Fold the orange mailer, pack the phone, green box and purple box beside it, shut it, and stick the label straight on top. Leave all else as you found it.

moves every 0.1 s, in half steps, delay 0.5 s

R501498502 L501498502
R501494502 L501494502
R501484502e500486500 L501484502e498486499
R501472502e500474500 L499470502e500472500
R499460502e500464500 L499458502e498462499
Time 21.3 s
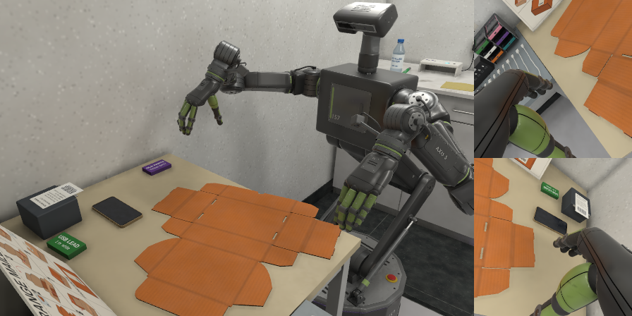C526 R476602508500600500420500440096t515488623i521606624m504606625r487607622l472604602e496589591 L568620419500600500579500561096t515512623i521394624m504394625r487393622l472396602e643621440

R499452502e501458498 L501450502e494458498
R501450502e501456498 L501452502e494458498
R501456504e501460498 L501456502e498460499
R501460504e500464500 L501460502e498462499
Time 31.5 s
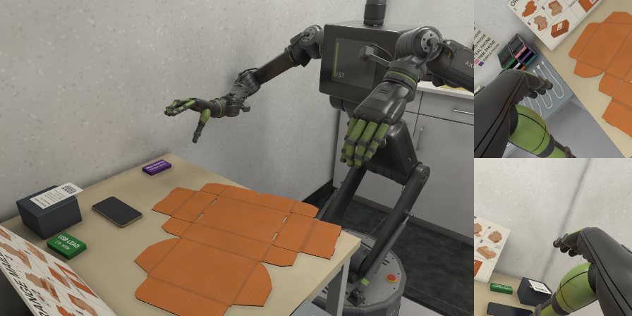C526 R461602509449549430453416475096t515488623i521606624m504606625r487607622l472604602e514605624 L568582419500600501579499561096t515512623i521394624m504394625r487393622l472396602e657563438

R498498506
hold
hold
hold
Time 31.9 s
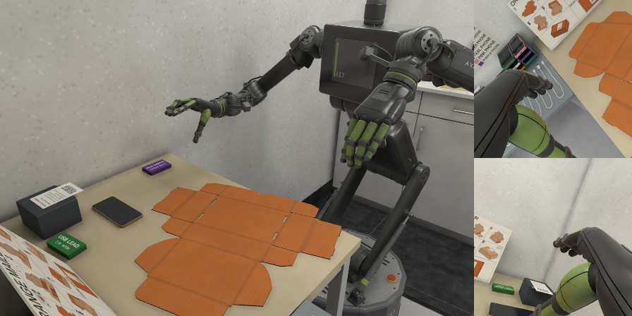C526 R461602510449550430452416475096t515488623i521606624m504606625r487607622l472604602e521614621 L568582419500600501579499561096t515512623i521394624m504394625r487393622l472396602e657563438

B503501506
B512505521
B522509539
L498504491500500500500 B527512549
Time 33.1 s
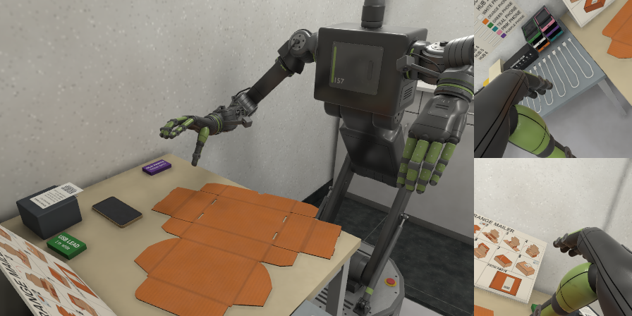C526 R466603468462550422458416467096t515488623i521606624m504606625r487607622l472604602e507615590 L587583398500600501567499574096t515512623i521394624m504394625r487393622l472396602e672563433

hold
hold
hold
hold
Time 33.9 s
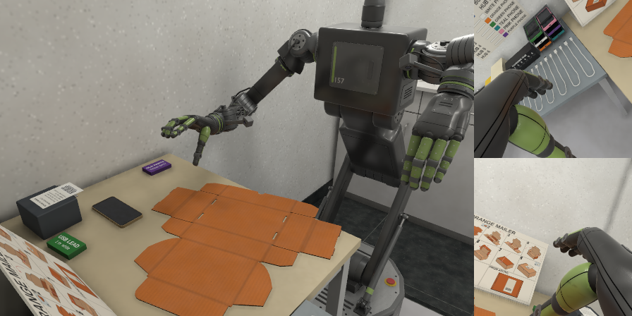C526 R466602470462549422458415467096t515488623i521606624m504606625r487607622l472604602e507615590 L587582400500600500567500574096t515512623i521394624m504394625r487393622l472396602e672563434

R475538501553490480500t500504500i500496500m500495500l501496502 L432572541508488494500t500490501i500503500m500502500r500505500l501504502
R477536500553488480500t500505500m500499500r500497500l500498501 L434572542508488494500t500497500i500502500m500503500r500503500l500502501
R478538496553488480500t500516501i500493501m500497500 L434574542507488496500
R479540494553490480500t500506501i500497500m500498500 L433574539507488496500e425532502
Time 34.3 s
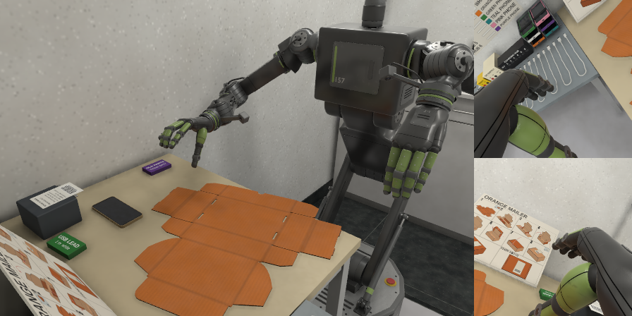C526 R462611469474575440452435441081t515499624i521594625m504595625r488595622l472596607e494598590 L575596407504600506561493579081t515502624i521406625m504405625r488404622l472404607e663568431

R479540492553490480500t500498500i500501500m500499500 L433574539508488494500e421530507
R479540492551488481500i500504499 L435570540507488496500e420532513
R483534493544490485500 L444562536507488496500
R487530494537492487500 L455552529505490497500
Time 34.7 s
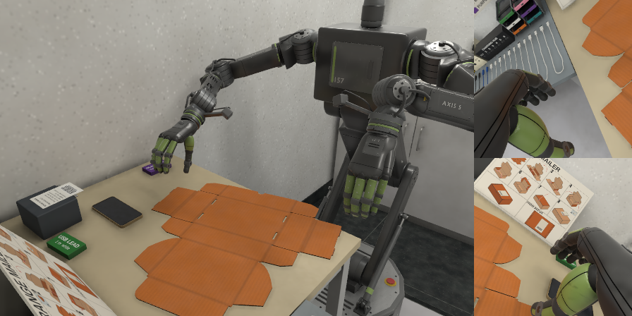C526 R457620470489594469450468420070t515505625i521590626m504592625r488592622l472593608e485578581 L562611415507599512554486583073t515496625i521409625m504408625r488408622l472407608e647576430

R488524497532494488500 L462544525505492497500
R496516499521496493500t500499500 L476528518
hold
hold
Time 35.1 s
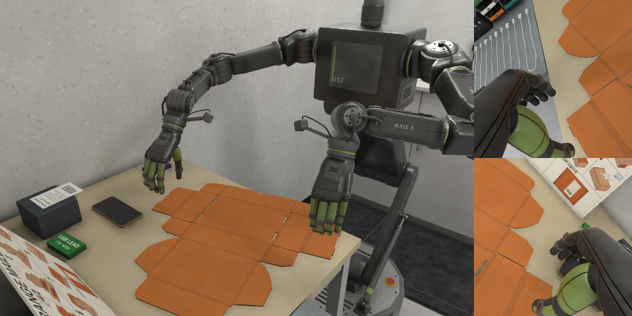C526 R452630470506599510455511411072t515504625i521591625m504591625r488591622l472593608e487573560 L546628424510598520544478587074t515497624i521409625m504409625r488409622l472407608e631582432

hold
hold
R501498502500500500500
R502498501
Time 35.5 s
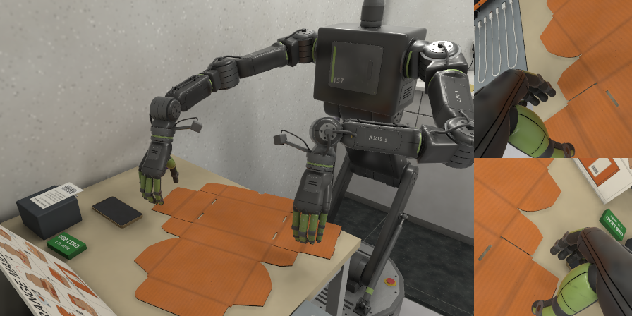C526 R451633470511597522459525412073t515503625i521591625m504591625r488591622l472593608e492572547 L542634427511597522541476588074t515497624i521409625m504409625r488409622l472407608e624586435

L502496501
hold
hold
hold
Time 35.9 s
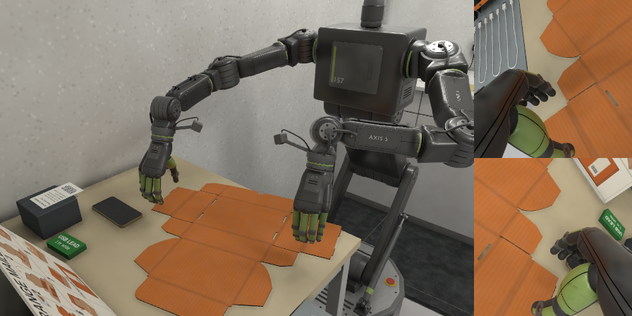C526 R451633470510597522459524412073t515503625i521591625m504591625r488591622l472593608e492572547 L542633427511597522541476588074t515497624i521409625m504409625r488409622l472407608e624586435

R503530505 L513530497
R504560507 L522558494
R504560507 L518560495
R503542503 L509544498
R503522503 L504524501
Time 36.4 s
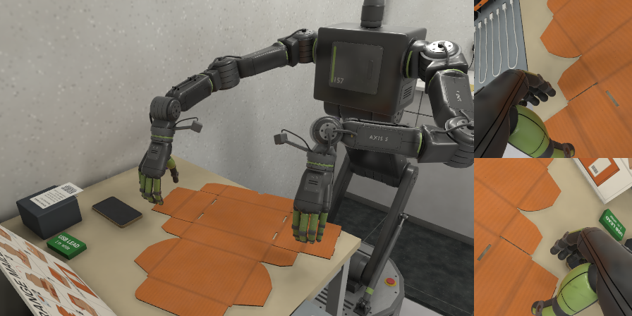C526 R451633470510597522459524412073t515503625i521591625m504591625r488591622l472593608e492572547 L542633427511597522542476588074t515497624i521409625m504409625r488409622l472407608e624585435

hold
hold
hold
R513504512 L500502515
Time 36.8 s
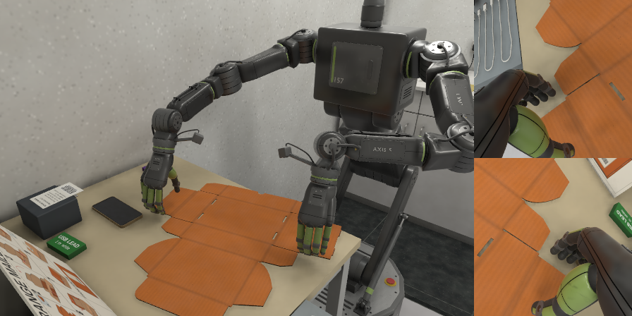C526 R451644471511597522459524412073t515503625i521591625m504591625r488591622l472593608e494578545 L545644426511597522541476588074t515497624i521409625m504409625r488409622l472407608e628591436

R527502524 L501504527
R536502543502506499500 L507504529502506499500
R540502557502512499500i501500501m500501501 L513504522502514499500
R542502564502516499500 L518504517502516499500i501502500e516494494
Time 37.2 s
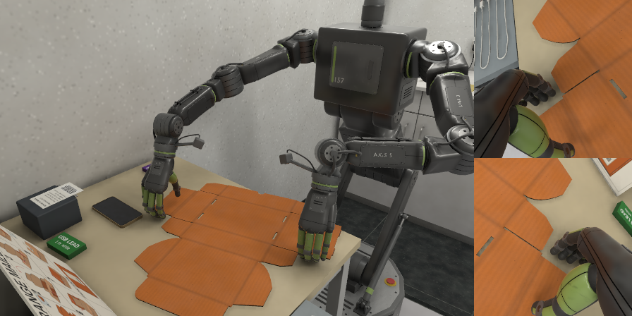C526 R451645470510597521458523412072t515503625i521590625m504590625r488591622l472593608e494578545 L545646426510597521542477588073t515497624i521409625m504409625r488409622l472407608e628591436

R546502565503516497500i500499501 L518504517502516499500i500503500
R546502565503516497500i500498500m500499500e485492569 L518504517502516499500m500501500
R544502564502516499500e489490563 L516504517502518499500
R545502562502516499500e494494560 L516502517502518499500i500502501
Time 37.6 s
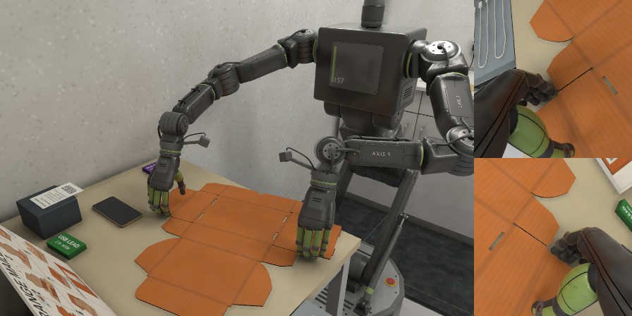C526 R456645476510597521456523413074t515503625i521592625m504591625r488591622l472593608e489579559 L546646429510597521544477587074t515497624i521407625m504409625r488409622l472407608e629592436

R547502561503516497500i500499500m500499500e497496555 L516502517501516498500
R549502562503516497500e498496551 L514504516501516498500m500500501
R546502559502516499500 L514504518503516497500
R529502537502510499500m500499500 L511504513
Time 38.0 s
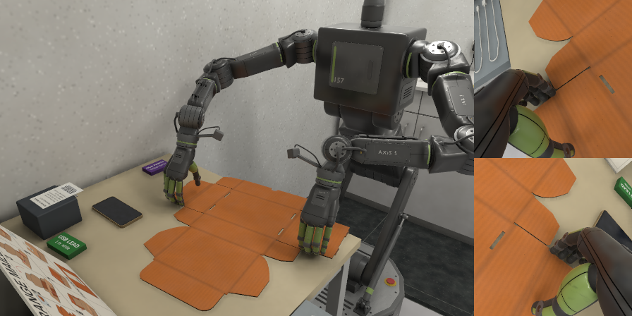C526 R466645489513597519445523419074t515503625i521591626m504592626r488591622l472593608e485577576 L549646432512597519554477581073t515497624i521409625m504409625r488409622l472407608e633591435

R510498515 L506502508
R501486502 L504488501
R498468499i499499500 L503472497m500500499
R498450499 L501452496i500499499m500500499
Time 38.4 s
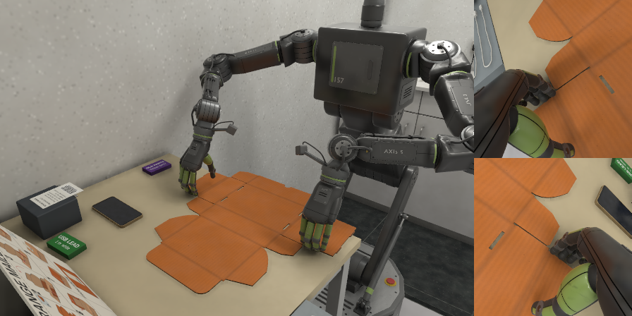C526 R476645501515597517436523426073t515503625i521591626m504591625r488591622l472593608e485576588 L551646435515597517564478573073t515497624i521409626m504409625r488409622l472407608e636590435

R499446502 L502446501
R501466502 L502464501
R502488501i501501500 L502488501i500499500
hold
